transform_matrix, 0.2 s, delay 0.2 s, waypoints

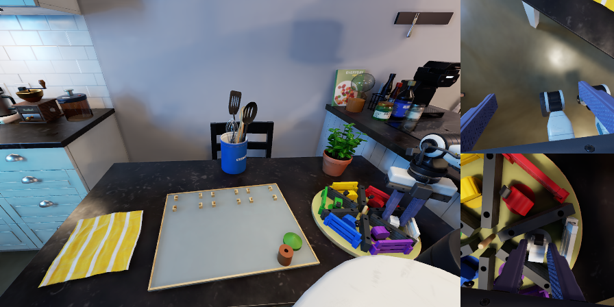R 88 -705 53, 0 0 -100, -94 -34 0, 31. L 396 194 201, 0 0 -100, 0 -100 0, 128. Base. Head -42 31. Camera 137 -61 526, 64 -57 -51, -67 -74 0
right matrix: 0.340 -0.941 -0.002 0.088 -0.941 -0.340 -0.003 -0.705 0.002 0.002 -1.000 0.053; gripper: 0.031
left matrix: 1.000 0.001 0.000 0.396 0.001 -1.000 -0.001 0.194 0.000 0.001 -1.000 0.201; gripper: 0.128
base: 0.000 0.000 0.000
head: -0.734 0.540

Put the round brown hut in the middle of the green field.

right matrix: 0.339 -0.941 0.002 0.101 -0.941 -0.339 -0.003 -0.676 0.003 -0.001 -1.000 0.103; gripper: 0.053
left matrix: 1.000 0.001 -0.001 0.395 0.001 -1.000 -0.001 0.194 -0.001 0.001 -1.000 0.200
